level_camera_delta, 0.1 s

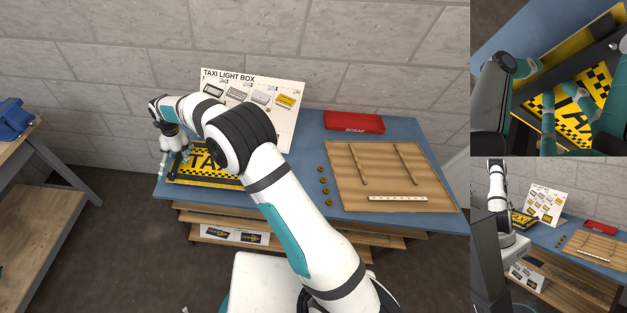R -218 724 539, 0 100 0, 99 0 -12, 36, tips 0 -26 146, 113 -37 129, 15 21 147, -15 21 147, -113 -37 129. Base. Head 8 53. Camera 796, 0 80 60, 100 0 0

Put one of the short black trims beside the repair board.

R500500500500500500498t500502500i500500500m499499500r501498500l500500500 B500500500 E500500
